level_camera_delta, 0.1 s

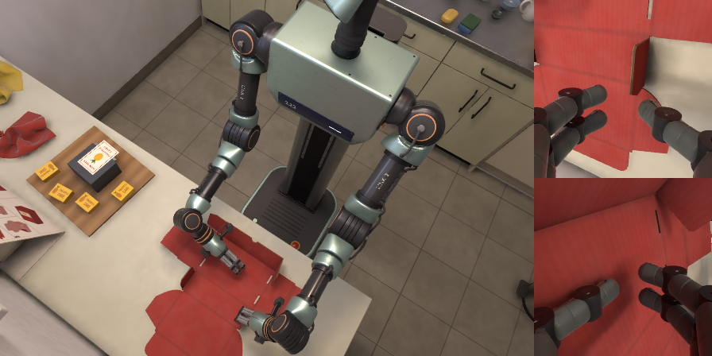R -3 1221 267, 64 63 -43, 40 -76 -52, 15, tips 0 -12 142, 12 20 147, -12 20 147. L 35 1133 89, -38 91 16, 77 40 -50, 25, tips 0 21 145, 12 -21 147, -12 -21 147. Base. Camera 1244, 7 90 43, 100 -8 0

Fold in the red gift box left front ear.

R502516502499500497527t500473505i500499500m500499500 L498516497498502500500t500500500i500501500m500501500 B500500500
